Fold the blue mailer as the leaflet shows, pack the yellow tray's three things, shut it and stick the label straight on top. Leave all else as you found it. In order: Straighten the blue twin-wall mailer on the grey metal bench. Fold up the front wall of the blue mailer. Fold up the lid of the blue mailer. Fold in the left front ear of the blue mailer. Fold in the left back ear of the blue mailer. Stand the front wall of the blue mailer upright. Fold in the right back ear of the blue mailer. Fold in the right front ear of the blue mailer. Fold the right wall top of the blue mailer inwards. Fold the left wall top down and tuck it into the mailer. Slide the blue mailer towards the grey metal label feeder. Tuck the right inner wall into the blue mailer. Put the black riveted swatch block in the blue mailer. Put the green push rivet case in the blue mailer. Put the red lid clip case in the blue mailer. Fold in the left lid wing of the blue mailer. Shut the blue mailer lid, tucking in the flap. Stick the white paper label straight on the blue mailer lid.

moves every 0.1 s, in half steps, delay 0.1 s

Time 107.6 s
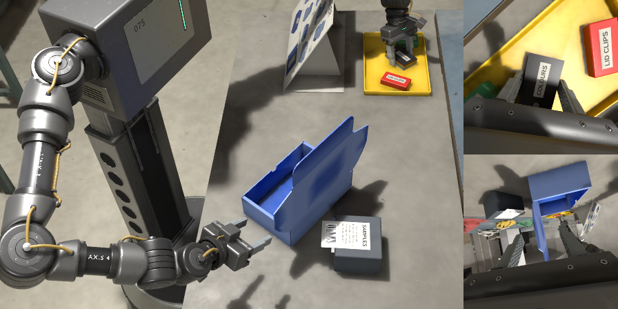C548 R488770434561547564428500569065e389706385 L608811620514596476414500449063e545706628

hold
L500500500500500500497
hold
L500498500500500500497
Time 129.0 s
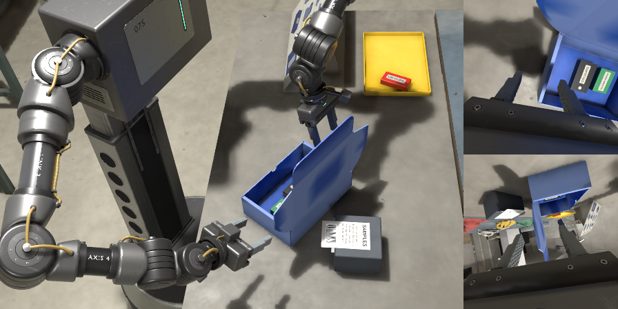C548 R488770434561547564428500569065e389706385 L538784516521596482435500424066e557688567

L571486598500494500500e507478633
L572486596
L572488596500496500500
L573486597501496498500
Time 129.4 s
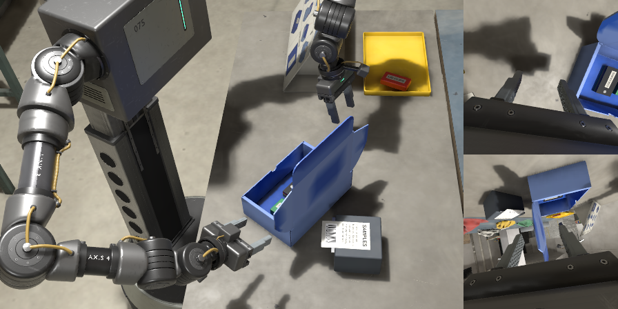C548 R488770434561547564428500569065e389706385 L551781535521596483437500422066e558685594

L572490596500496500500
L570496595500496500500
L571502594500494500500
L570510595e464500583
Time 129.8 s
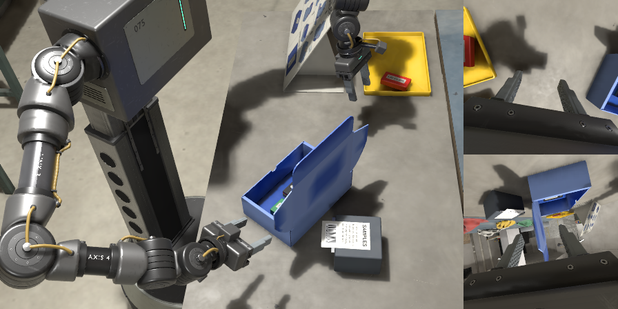C548 R488770434561547564428500569065e389706385 L565780554522596483440500420066e553684617

L569520593500496500500e465504570
L569528593501496498500e469510558
L566534593501496498500e471516550
L568538594500496500500e476516537
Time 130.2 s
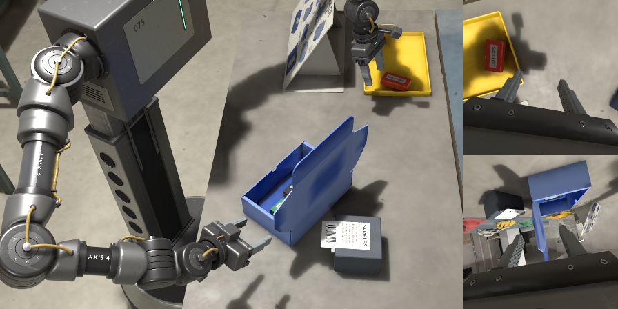C548 R488770434561547564428500569065e389706385 L579784572522596484442500419066e547685632

L567538592500496500500e481514529
L565538588500496500500e487514518
L554534575501496498500e491510511
L542524556
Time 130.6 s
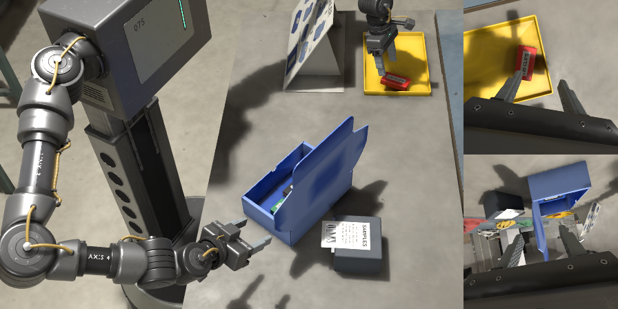C548 R488770434561547564428500569065e389706385 L591791590522596485444500417066e543688638

L523512529501498498500
hold
hold
hold
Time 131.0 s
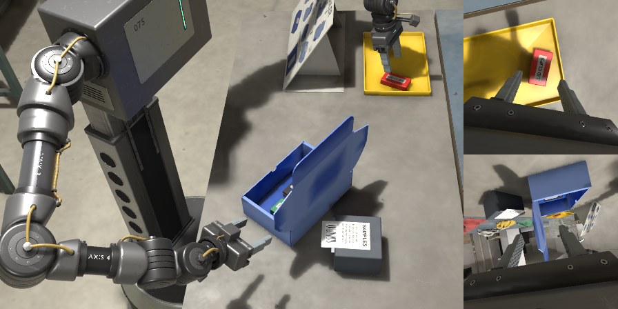C548 R488770434561547564428500569065e389706385 L595794595523596485445500417066e542689638

hold
L500518500
L502536501
L499558502
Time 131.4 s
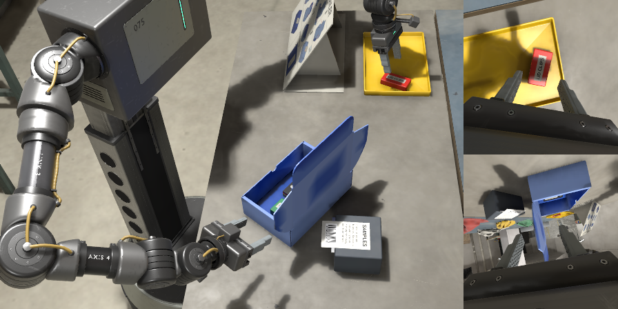C548 R488770434561547564428500569065e389706385 L595796595523596485445500416066e543689638

L501566503
L499568502
L500558500
L498536499498500499500
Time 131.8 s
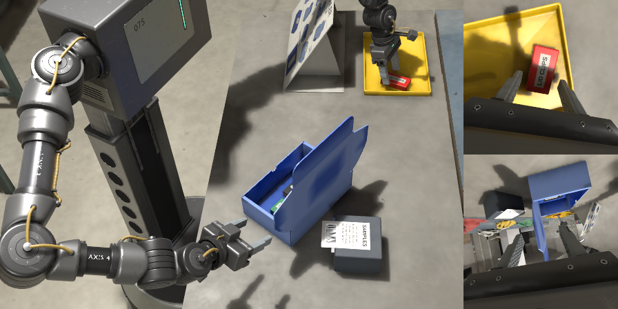C548 R488770434561547564428500569065e389706385 L595808595523596485445500417066e545696633

L500516500
hold
L500498500500500500497
hold
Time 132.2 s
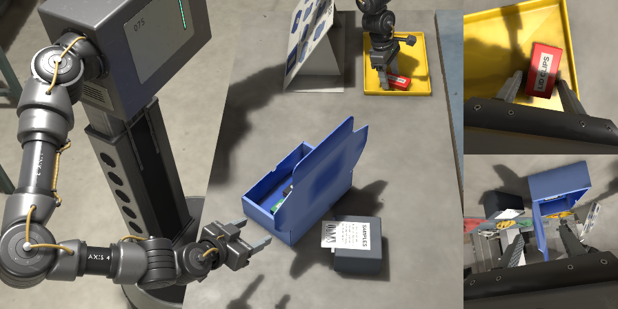C548 R488770434561547564428500569065e389706385 L596811595523596485445500417066e545699632

L500498500500500500497
L500500500
L500500500500500500497
hold
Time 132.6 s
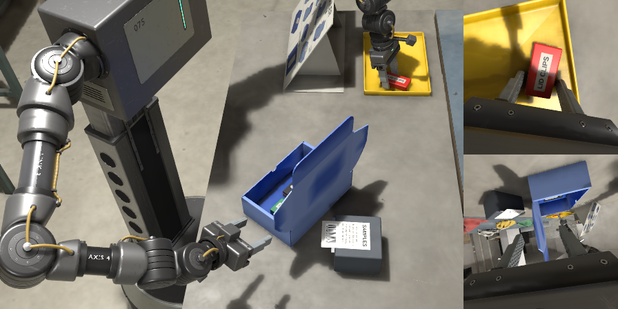C548 R488770434561547564428500569065e389706385 L595811595523596485445500417057e545699632

L500500500500500500497
hold
L500500500500500500497
hold
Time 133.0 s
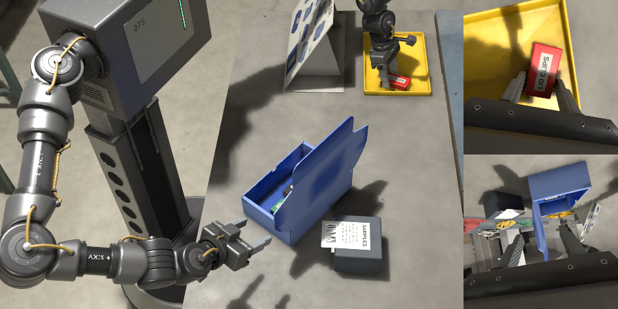C548 R488770434561547564428500569065e389706385 L596811595523596485445500417051e545699632

L500500500500500500497
hold
L498500499500500500497
hold
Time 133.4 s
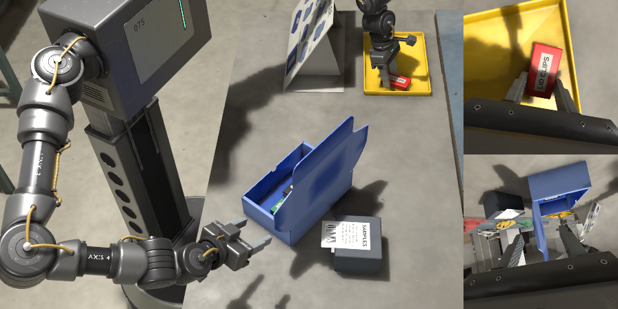C548 R488770434561547564428500569065e389706385 L596811595523596485445500417045e545699632

L500498500500500500497
hold
L500498500500500500497
L500500500500500500497
L500500500500500500497
hold
L498496499500500500497
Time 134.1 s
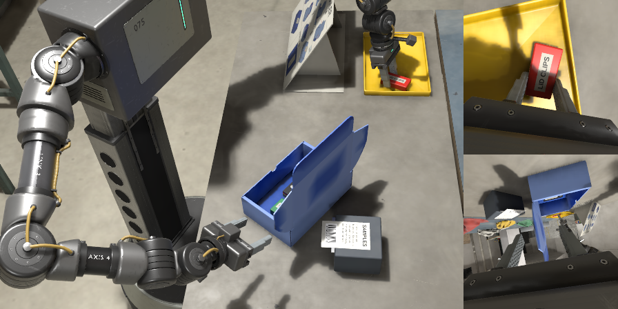C548 R488770434561547564428500569065e389706385 L596811595523596485445500416044e545699632

L498478499
L500452500
L502420501
L499400502
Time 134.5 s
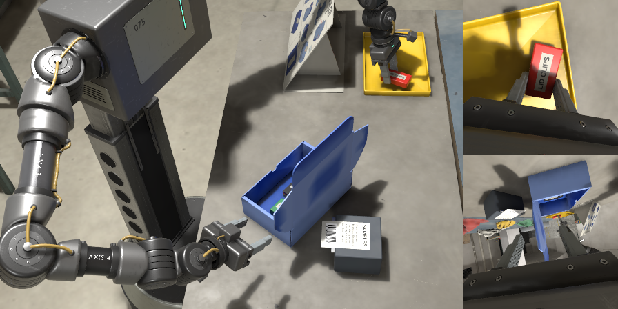C548 R488770434561547564428500569065e389706385 L596806595523596485445500416044e545696633

L500408500
L500430500
L500462500
hold
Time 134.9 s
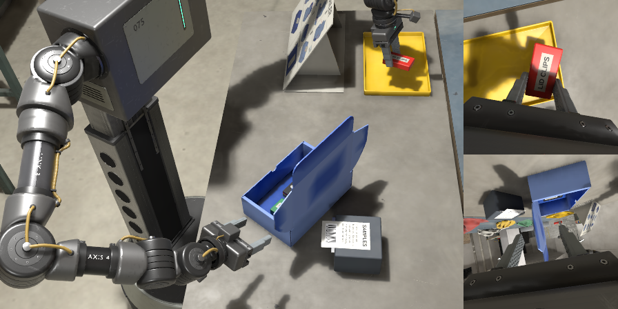C548 R488770434561547564428500569065e389706385 L595789595523596485445500416044e541689640

L500498500
hold
hold
hold
L488494481
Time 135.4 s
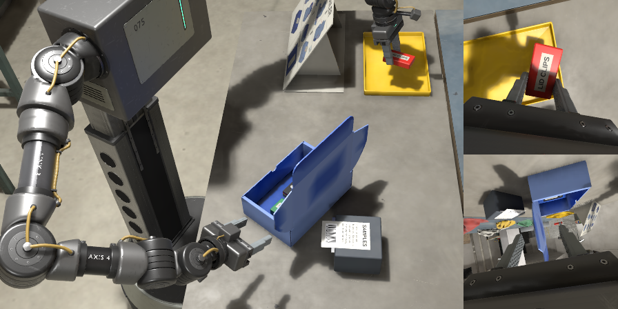C548 R488770434561547564428500569065e389706385 L595789595523596485445500416044e541688641

L474488462500502500500
L457478434
L444474417500504500500
L436472406500506500500
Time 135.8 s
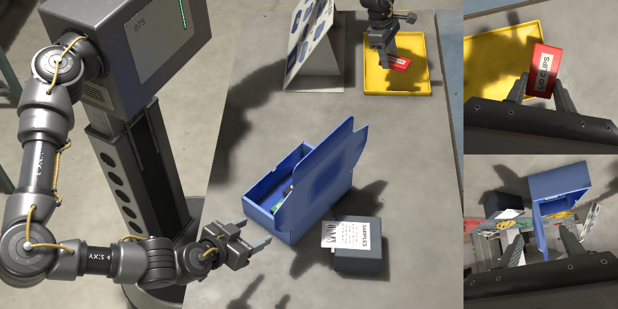C548 R488770434561547564428500569065e389706385 L590786587523596484444500417044e541687640

L434476407500506500500
L435482405500506500500
L436488406499506502500
L435496405499506502500e535498430
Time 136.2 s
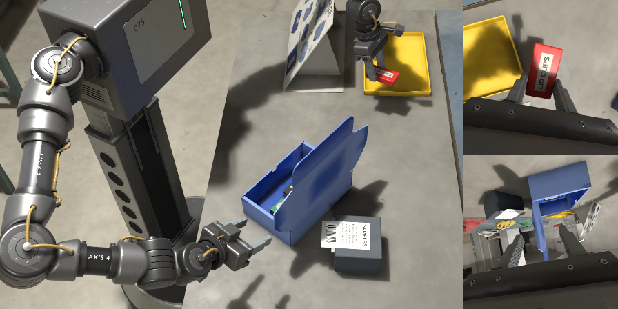C548 R488770434561547564428500569065e389706385 L577782568523596484441500419044e546687634

L433502404
L433506404500506500500
L432508401500506500500
L434512402500506500500
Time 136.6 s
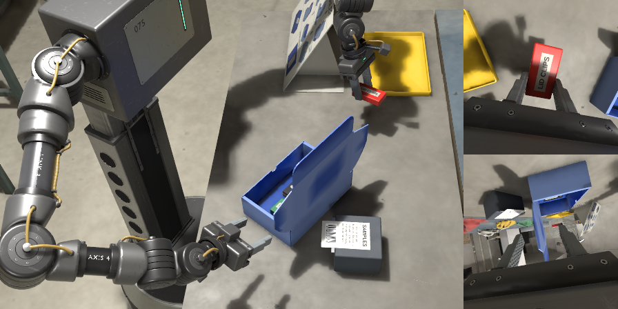C548 R488770434561547564428500569065e389706385 L565782550522596483438500421044e552687619

L433512404499506502500e523510387
L433512404499506502500
L434512402500506500500
L433512404500506500500
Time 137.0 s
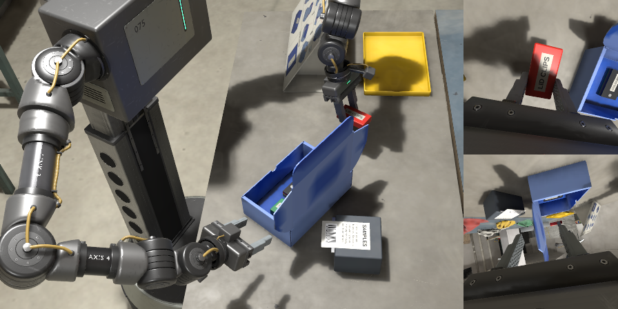C548 R488770434561547564428500569065e389707385 L552784531521596482435499424044e558689598

L433512404
L433512404500506500500e488512373
L434512402
L436514406500506500500
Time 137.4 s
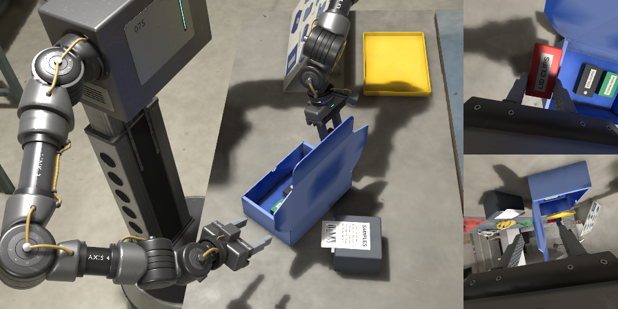C548 R488770434561547564428500569065e389706385 L539787512520596481433500426044e557693573

L440520415
L459544442500504500500
L479568472
L494588494
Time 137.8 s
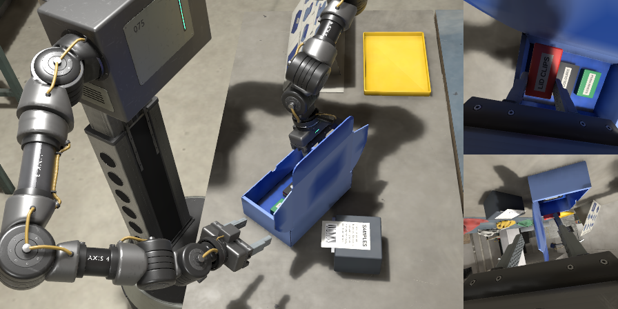C548 R488770434561547564428500569065e389706385 L529793498520596481431500428044e552698553

L500590500e486562501
L502574501
L500554500498500499508
L500526500
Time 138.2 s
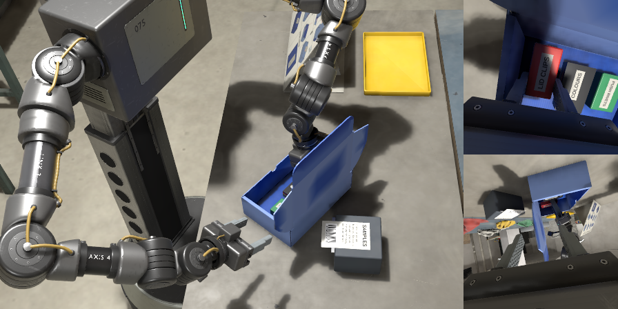C548 R488770434561547564428500569065e389706385 L529809497519596481431500428044e549709552

hold
L501500503
hold
hold
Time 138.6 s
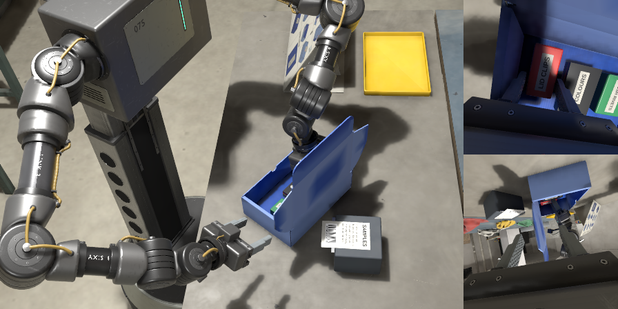C548 R488770434561547564428500569065e389706385 L529811497520596480431500428052e548712553

hold
L500478500
L500452500
L500418500
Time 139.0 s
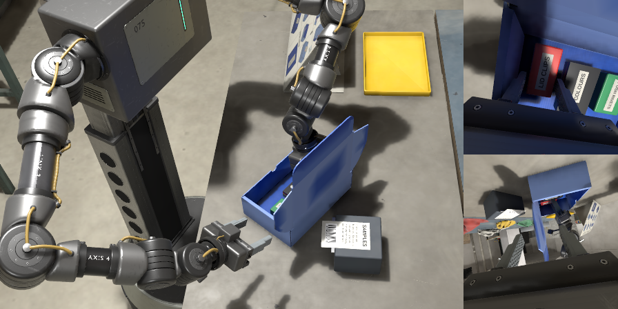C548 R488770434561547564428500569065e389706385 L529809497520596480431500428052e548711553

L500400500500502500483
L507394500496516500500
L514398503490530501500
L523408508484546500500e537436593
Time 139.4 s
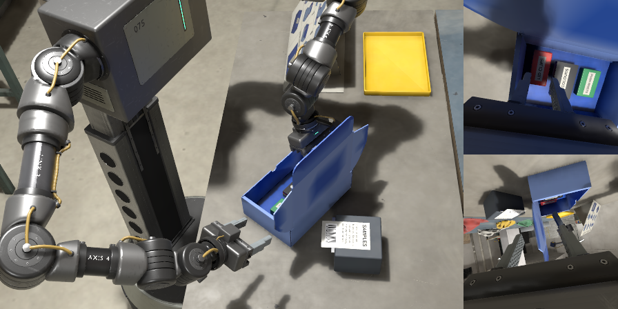C548 R488770434561547564428500569065e389706385 L530790497519596477426498432035e552700554

L528416511479558500500e532450617
L531420511477564500500e523460629
L532420509477566500500
L535424507477564500500
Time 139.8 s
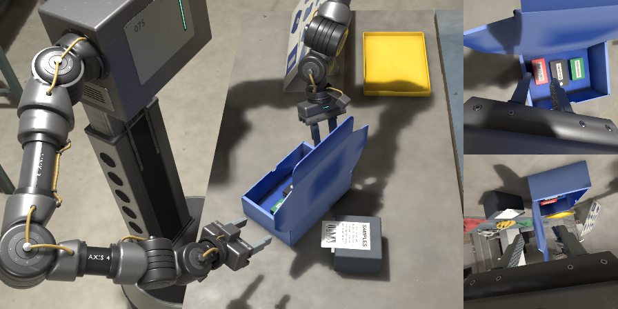C548 R488770434561547564428500569065e389706385 L535774499507591460407491465035e558689574

L539430508475564499500
L548436509475564499500
L553442512475566499500
L559448511477566500500
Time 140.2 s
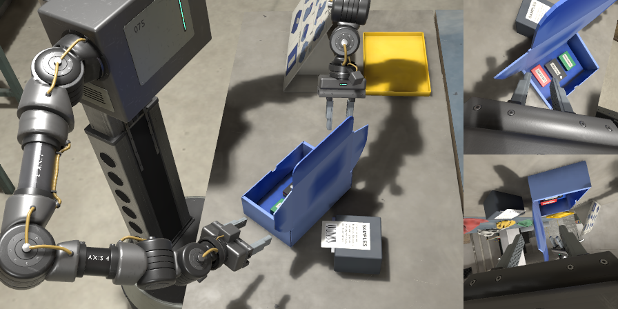C548 R488770434561547564428500569065e389707385 L543761501487584447401490508035e558685595

L563454511477566500500e499480513
Re500496500 L564458509477566500500e502472485
L563462511477564500500
L552468509481552501500
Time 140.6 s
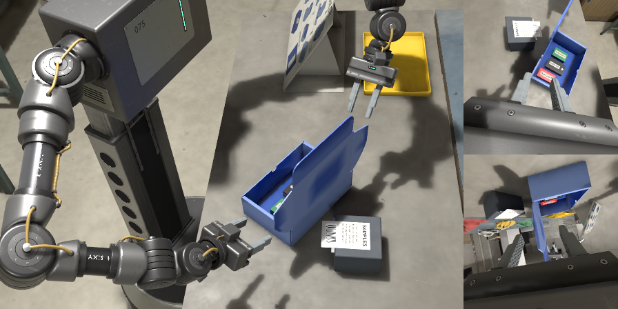C548 R488770434561547564428500569065e389707385 L555752503463575446414494551035e558681599

L537478507486540501500
L508492493491522499500
L482508476
L458526457
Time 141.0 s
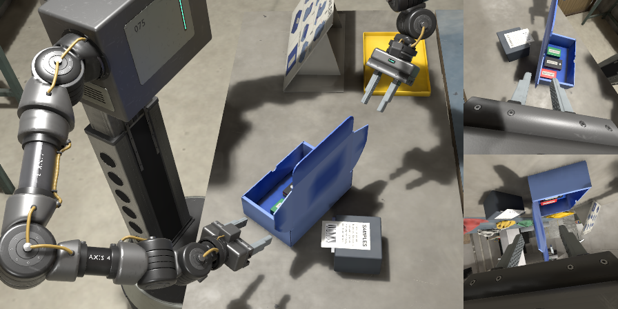C548 R488770434561547564428500569065e389706385 L561748503450571449428500570035e558677591

L446536446
L446546446
L453550453
L459552458500500500500
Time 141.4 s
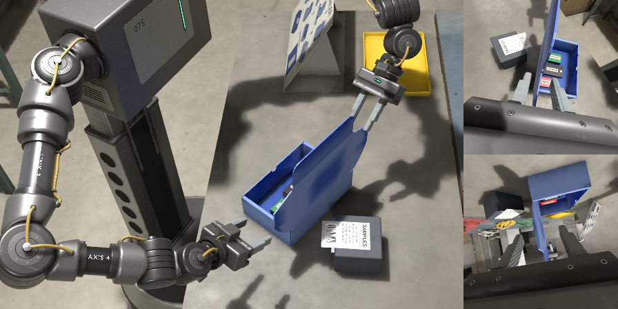C548 R488770434561547564428500569065e389706385 L551756493450571450428500570035e558682585

R503498499 L464550463
R514496492 L467544469
R529494482 L476532477500500500465
R549492471500502500500 L489518487
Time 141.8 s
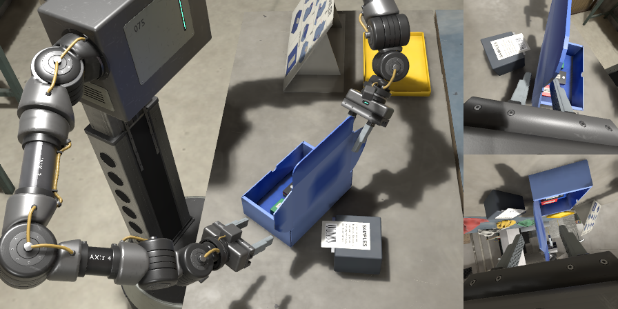C548 R490770433561547564428500569065e390706385 L544765487450571450429500570035e558689579

R567490464
R574490471
R572490483 L499500502
R558494503
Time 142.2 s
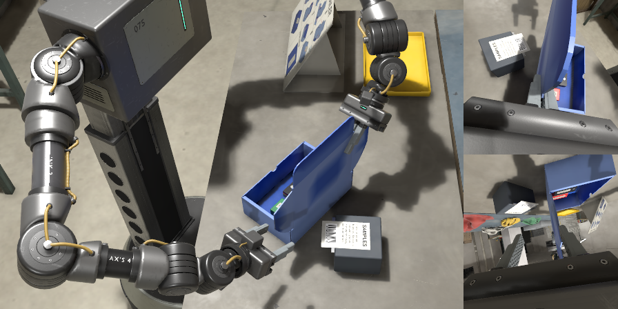C548 R502768427561547564428500570065e399707385 L543766485450571450429499570003e558691577

R538496517e536500505
R506500529e506500501 L499504502
R481500537e485500498 L499506502
R462502554e470502496
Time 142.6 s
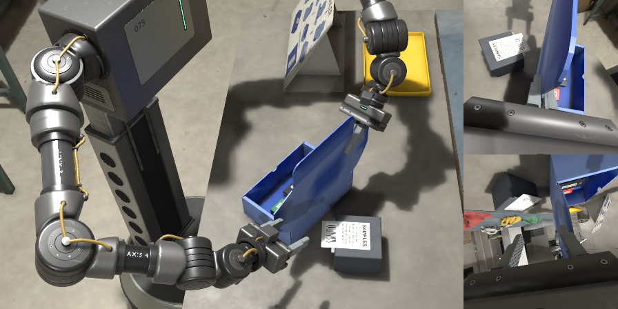C548 R508767431562547563428500570065e406707386 L543766485450571450429500570003e558691577

R459500571 L500508500
R480500588
R508500590
R545500579
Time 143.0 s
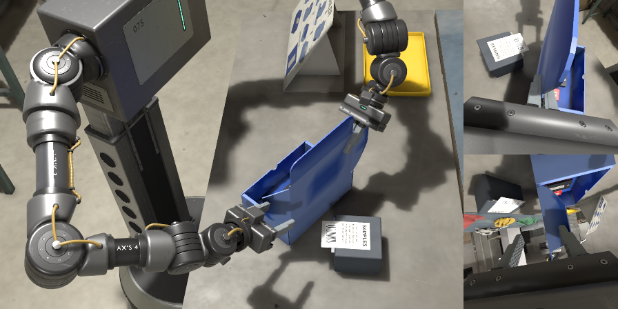C548 R502768445562547563428500570065e402708386 L543766486449571451430499571003e558691576

R569500560
R573500533
R560500516500500500460
R534500506500502500460
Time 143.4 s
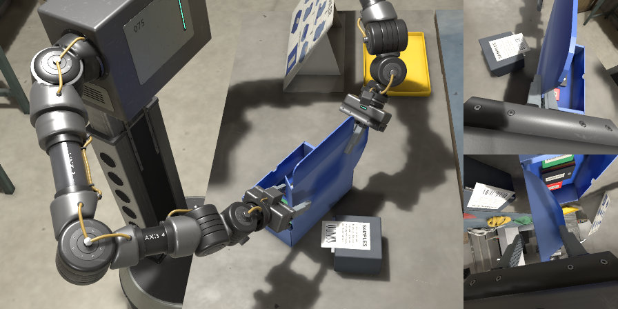C548 R513768455561547564428500569065e414713389 L544766485450571450428499570003e558691577

R512500507500502500460
R500500507
R499500506500500500460
R499500506500500500465
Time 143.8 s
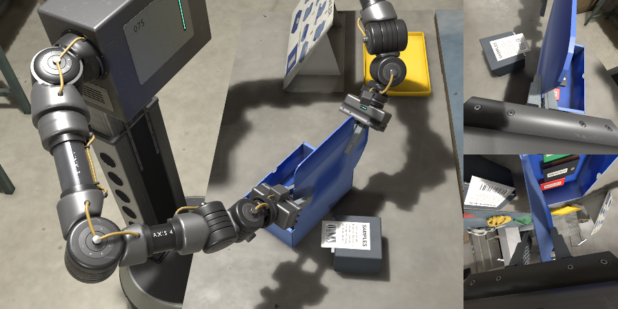C548 R516767457562547563428500570028e417713390 L544766485451571449428500569003e558691577

R499500506
hold
hold
hold
R503504499 L499508502500498500517
